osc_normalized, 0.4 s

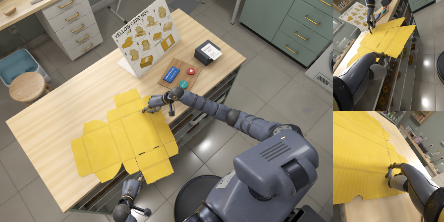R 641 -49 863, 8 8 -99, 70 70 11, 0, tips 33 78 94, 28 110 121, 6 40 64, -10 37 58, -22 37 54. L 373 284 850, 7 -7 -99, -64 76 -10, 0, tips 33 -78 95, 29 -106 123, 6 -40 64, -10 -38 59, -22 -37 55. Base. Camera 159 260 2025, 34 -28 -90, -66 -75 -1

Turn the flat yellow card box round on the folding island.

[0.000, 0.000, 0.000, 0.000, 0.000, 0.000, 1.00, 0.000, 0.000, 0.000, 0.003, -0.006, 0.003, 0.000, 0.000, 0.000, 0.000, 0.000, 0.000, 0.000, 0.000, 0.000, -0.138, -0.242, 0.001, -0.008, 0.000, -0.160, 1.00, 0.000, 0.000, 0.000, -0.002, -0.017, -0.007, 0.000, 0.000, 0.000, 0.000, 0.000, 0.000, 0.000, 0.000, 0.000, 0.000, 0.000, 0.000]
